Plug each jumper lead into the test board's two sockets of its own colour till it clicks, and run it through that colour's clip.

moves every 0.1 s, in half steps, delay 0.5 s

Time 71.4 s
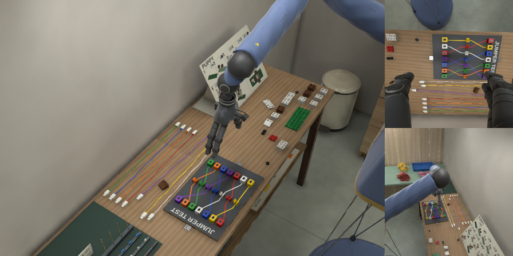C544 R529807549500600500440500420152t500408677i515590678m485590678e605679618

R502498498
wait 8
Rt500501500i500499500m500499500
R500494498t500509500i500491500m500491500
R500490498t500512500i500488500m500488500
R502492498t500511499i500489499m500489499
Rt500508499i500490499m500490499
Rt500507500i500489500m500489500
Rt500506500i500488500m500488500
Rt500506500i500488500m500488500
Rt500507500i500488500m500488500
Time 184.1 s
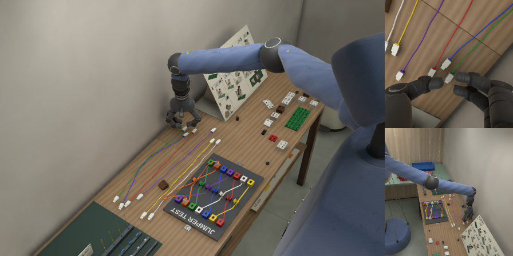C544 R488856618503600505402503518019t500478659i515520660m485520660e572725565

R501536503
R498526495
R495516487
R494510484
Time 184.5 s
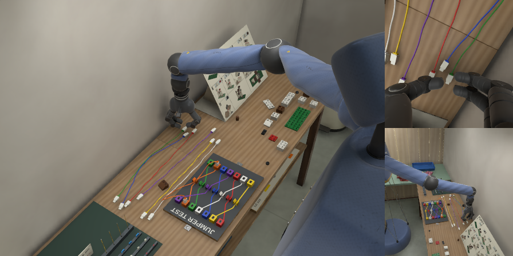C544 R487856618504600505403502524019t500478659i515520660m485520660e571726564

R495506487
hold
hold
hold
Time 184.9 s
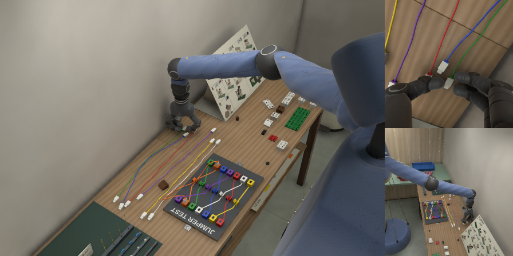C544 R487864619504600505403503523019t500479658i515520660m485520660e568731562

hold
hold
Rt500499502
hold
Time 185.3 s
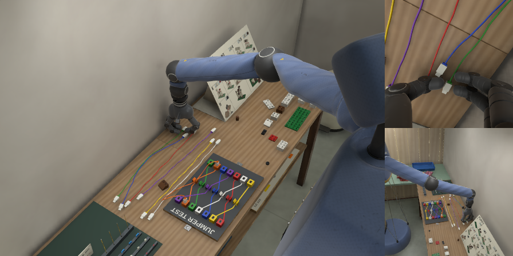C544 R486865617504600505403503523018t500479658i515520660m485520660e566731561

hold
hold
Rt500501501i500498500m500498500
Rt500505500i500495500m500495500
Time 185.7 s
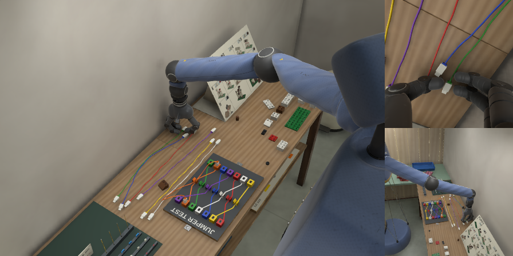C544 R486865617505600505403503523019t500479658i515520660m485520660e566731561

Ri500495500
Rt500505500i500495500m500495500
Rt500504500i500496500m500496500
hold
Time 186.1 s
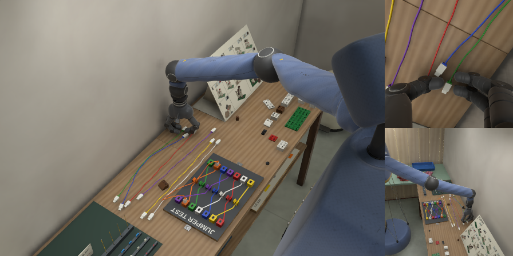C544 R486865617505600505403503523019t500479659i515520660m485520660e566731561

Rt500501499i500498499m500499499
Rt500503498i500497498m500496498
Ri500496498
R502494496t500504498m500495498
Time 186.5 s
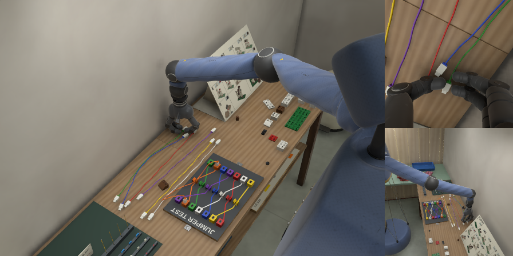C544 R486864617505600505403503523009t500483658i515515660m485515660e566731561

R502482496i500497499
R502464496t500505498m500494498
R503450497i500497499
R502458496t500506497m500493497
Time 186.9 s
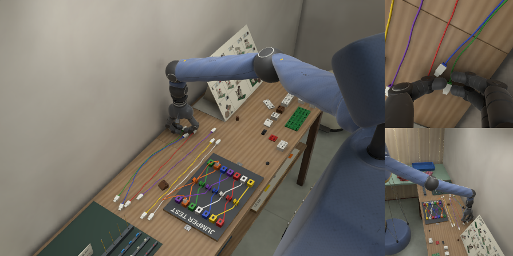C544 R486865617505600505403503523006t500484658i515512659m485514660e566731561

R502480496i500497499
Rt500506497i500498499
Rt500505498
Ri500499500m500494497
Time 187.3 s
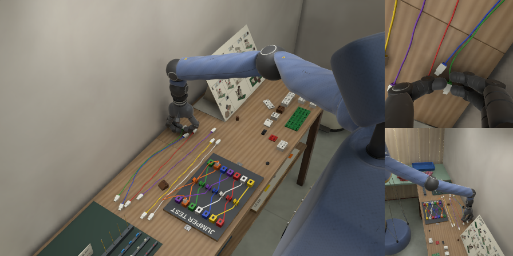C544 R486860617504600505403502523005t500485658i515510659m485514661e571727564

Rt500504498i500500501m500494498
R502500496t500503498i500501500m500495498
R500518496t500503499i500501500
R500534496t500502499
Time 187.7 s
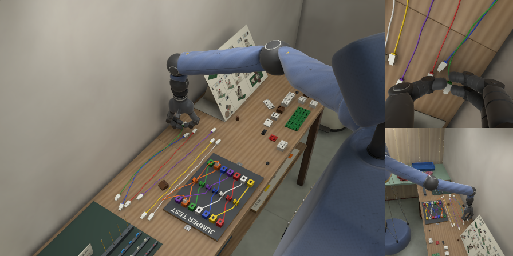C544 R486857617504600505403502523004t500485658i515508658m485514661e571726564

R502534496m500496498
R499520497t500502499i500501500
R502506496t500499500i500504501m500499499
Rt500496500i500508501m500504499
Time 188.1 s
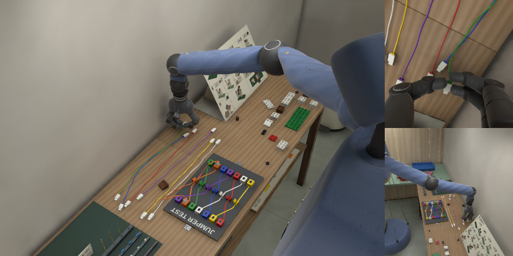C544 R486858617504600505403502523004t500485658i515509659m485514661e570728564

Rt500494500i500509500m500506499
Ri500507500m500506500
hold
hold
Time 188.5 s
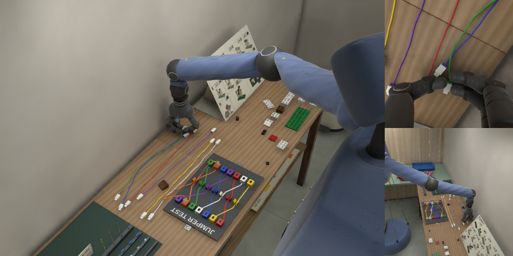C544 R486864617504600505403502523005t500485659i515510659m485514661e568731562

hold
hold
R501490498
R501486498
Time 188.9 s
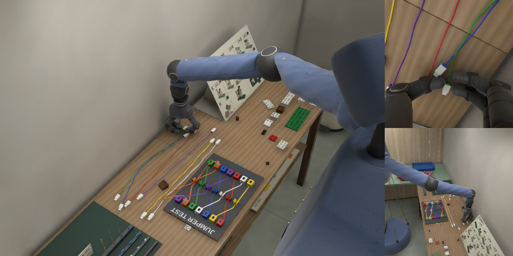C544 R487864617504600505403502523017t500479659i515519660m485519660e568731562

hold
R500494496
hold
hold
R504498500501492498500
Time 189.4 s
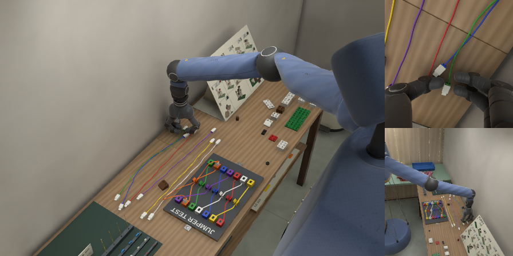C544 R486864617504600505403502523018t500479659i515520660m485520660e569730562

R508502501501484498500e486500492
R506508501
R504510500
R502508496
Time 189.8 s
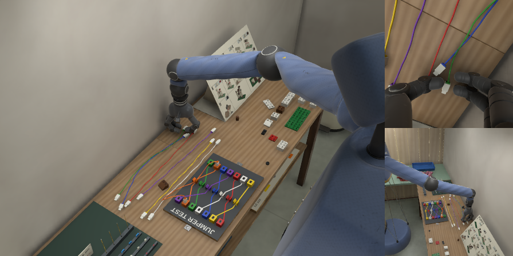C544 R486863617504600505403502523019t500479659i515520660m485520660e569730562

hold
Rt500498501
R503504497501500503500
hold
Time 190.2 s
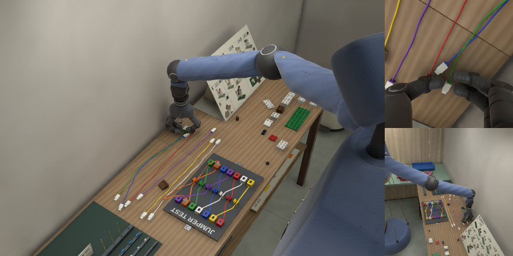C544 R487864618504600506401503516018t500479658i515520660m485520660e568730562

Rt500498502
Rt500498502
hold
Rt500498503
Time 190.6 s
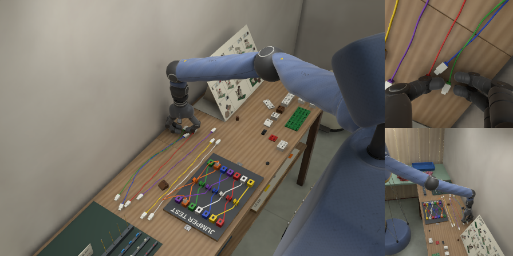C544 R487865618505600506401504516018t500480657i515520660m485520660e567730561

hold
Rt500498503
R502506495t500497502
hold
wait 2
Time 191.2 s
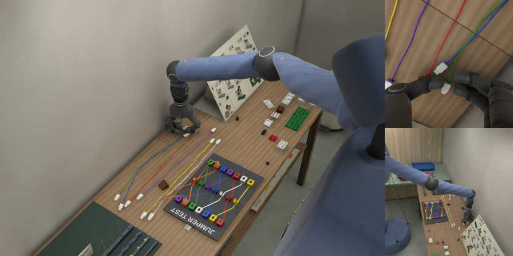C544 R487865618504600506401504516019t500479659i515520660m485520660e567730561

R504508495t500505501i500495500m500495500
Rt500505500
Rt500505500i500495500m500495500
Rt500505500i500495500m500495500
hold
Rt500504500
Rt500502499i500498499m500498499
Rt500504498i500497499m500496498
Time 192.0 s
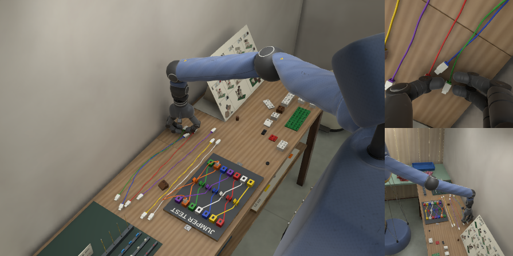C544 R488865618505600506401504516012t500481659i515516660m485516660e567730561

R501504494m500495498
R501492494t500505498i500497499
R502478496i500497498m500494497
R502458496t500506497m500493497
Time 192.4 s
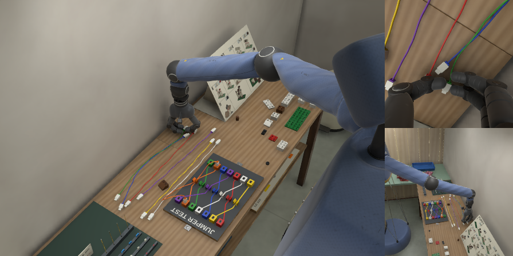C544 R487865618505600506401504516007t500484659i515512660m485513661e566730561

R502450496i500498499
R500468496t500505498m500494497
R502490496t500504498i500499500
hold
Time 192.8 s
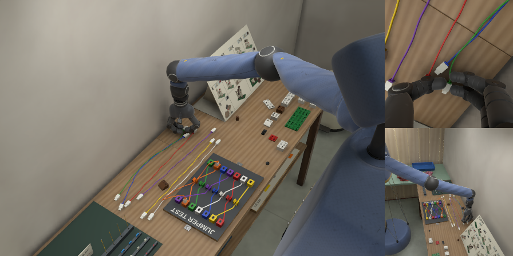C544 R487864618504600506401503516005t500484659i515510659m485513661e569729562

Rt500503499i500500501m500495498
Rt500502499i500501501
hold
Rm500496498
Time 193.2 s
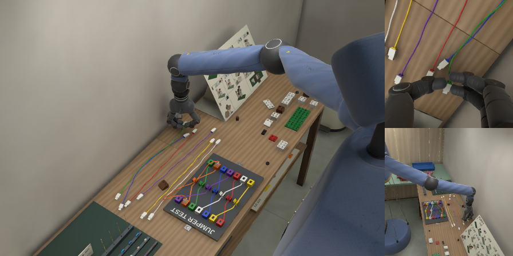C544 R487857618503600506401502516004t500485659i515509659m485514661e572726565

R502498496t500502499
R500514496
R500532496
R502534496
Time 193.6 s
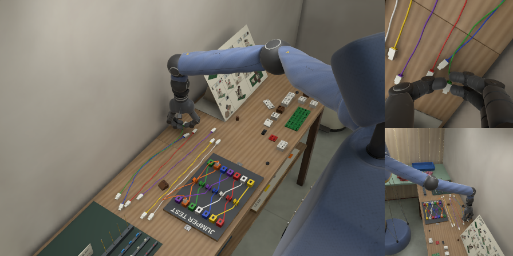C544 R487857618503600506401502516005t500484659i515509660m485513661e572726565

R501524498t500501499
R499510497t500500499i500503500m500499499
Rt500497499i500507500m500503499
Rt500495500i500509500m500506499
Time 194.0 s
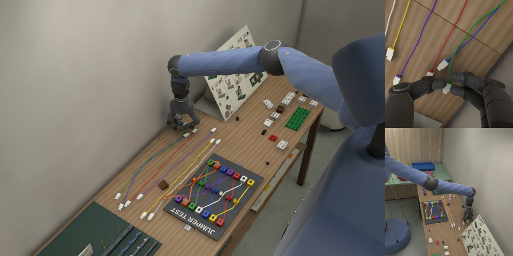C544 R487861618503600506401503516005t500484659i515510660m485513661e570728563

Rt500494500i500508500m500507499
Rm500505500
Rt500496500
Rt500497501
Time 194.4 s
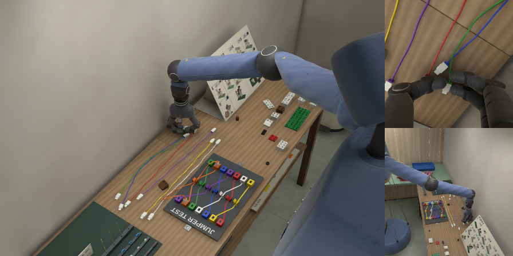C544 R487864618504600506401503516007t500484658i515512660m485514661e569730562

hold
R502492496
R502488496
Rt500501500
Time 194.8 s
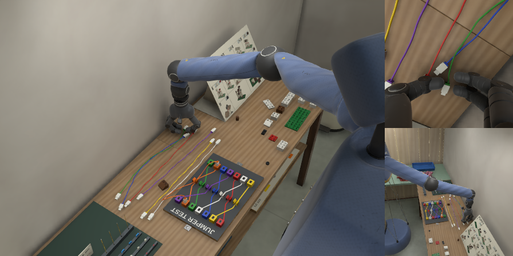C544 R487865618504600506401503516019t500479658i515520660m485520660e568731562

R502492496t500502500
hold
hold
R504498500495492502500
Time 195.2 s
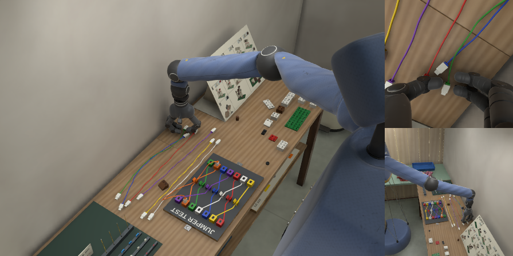C544 R487864618504600506401503516021t500476659i515520660m485520660e569730562

R507500503491486505500
R507506503494490504500
R503510497
hold
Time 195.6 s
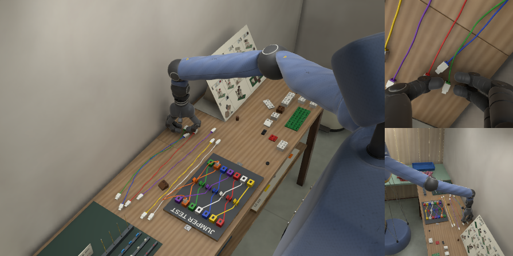C544 R487863618503600506401502516019t500478659i515520660m485520660e570730563

hold
hold
R502506496t500505500i500495500m500495500
hold
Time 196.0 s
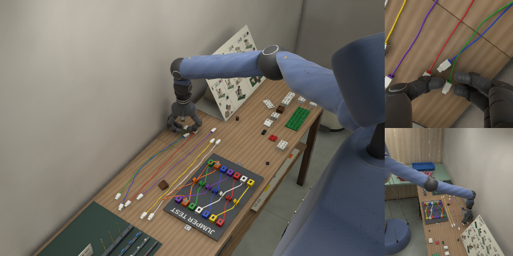C544 R488864619501600502400501509019t500478658i515520660m485520660e570730562

Rm500495500
Rt500504500i500495500m500495500
R501508494t500503500
Rt500503501
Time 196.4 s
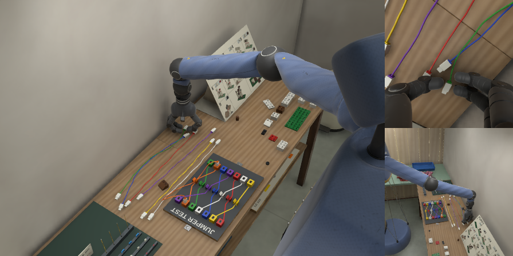C544 R488864619502600502400502509018t500479658i515519660m485519660e568731562

R502506495t500501500m500498499
Rt500504498i500497498m500495497
Rt500506497i500495498m500492497
hold
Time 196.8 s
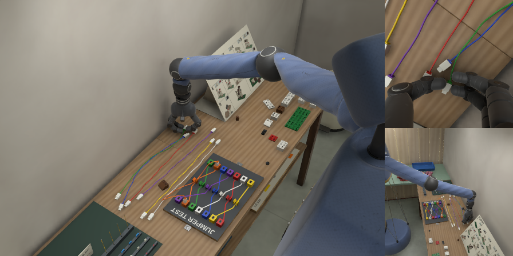C544 R488865619502600502400502509007t500484658i515513660m485514660e568731562

R504498495m500492497
R504486495t500506497
R502470496t500506497e504484506
R502452496t500504498i500500501m500493497
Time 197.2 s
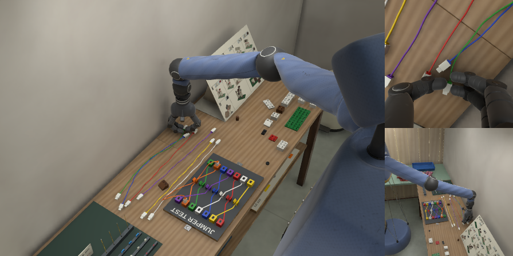C544 R488865619502600502400502509005t500485658i515510659m485514660e568731562

R500454496499500502500t500502499i500501501m500495498
hold
R500492496t500502499i500501500
hold
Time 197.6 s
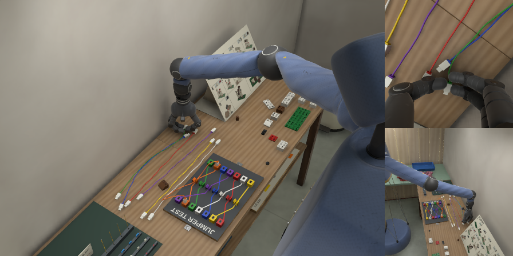C544 R488862619501600502400501509004t500485658i515508658m485514661e571729563

hold
Rt500502499
hold
hold
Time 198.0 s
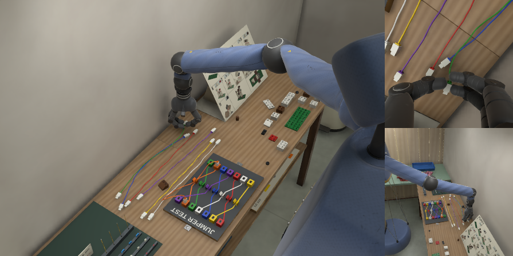C544 R488857618500600501400500509004t500485659i515509659m485514661e573725565

hold
hold
hold
hold
